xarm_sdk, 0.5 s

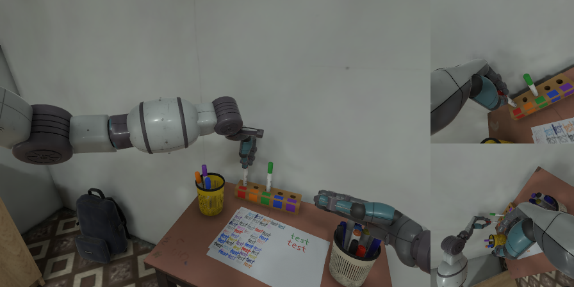R 640 -245 248, -12 99 0, 81 10 -58, 40, tips 22 28 153, 34 88 154, 9 88 154. L 816 66 149, 7 2 -100, -97 -24 -7, 4, tips 22 -44 153, 34 -65 155, 9 -72 156. Base. Camera 182 -328 595, 68 58 -45, 64 -77 -2
right.set_servo_cartesian([640.0, -244.7, 247.8, -89.6, -54.8, 6.3])
right.set_gripper_position(285)
right.move_thumb(21.6, 27.8, 153.4)
right.move_index(33.8, 87.8, 154.2)
right.move_middle(8.7, 88.4, 154.4)
left.set_servo_cartesian([815.9, 65.6, 149.3, -175.8, -0.1, -76.0])
left.set_gripper_position(30)
left.move_thumb(22.0, -43.9, 153.3)
left.move_index(33.8, -65.2, 154.5)
left.move_middle(8.7, -72.0, 155.6)
base.move(0.0, 0.0, 0.0)

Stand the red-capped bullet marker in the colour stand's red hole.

right.set_gripper_position(287)
right.move_thumb(21.8, 27.5, 153.4)
right.move_index(33.8, 87.9, 154.2)
right.move_middle(8.7, 88.5, 154.4)
left.set_servo_cartesian([816.0, 65.7, 149.4, -175.8, -0.1, -76.0])
left.set_gripper_position(135)
left.move_thumb(22.0, -35.6, 153.5)
left.move_index(33.9, -77.8, 155.8)
left.move_middle(8.2, -80.2, 155.1)
base.move(0.0, 0.1, 0.0)
